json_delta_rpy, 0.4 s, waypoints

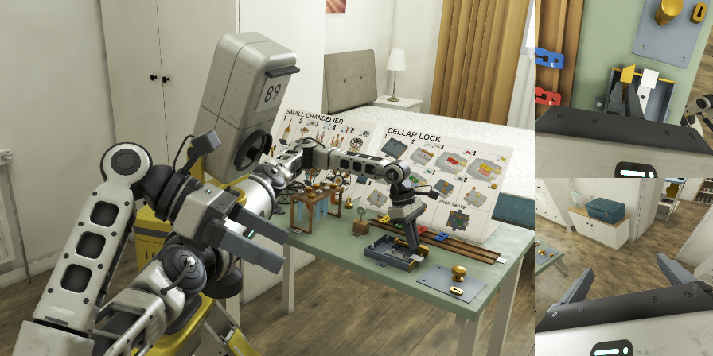R 252 -294 371, 90 13 -42, 24 -95 22, 110. L 424 433 37, 33 -14 -93, -39 -92 0, 7. Base. Camera 409 -784 652, -31 89 -34, 95 33 0

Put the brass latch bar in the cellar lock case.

{"right": {"position": {"x": -0.1, "y": -0.1, "z": 0.0}}, "left": {"position": {"x": -0.9, "y": -1.3, "z": -8.7}, "grip": 0.00}}
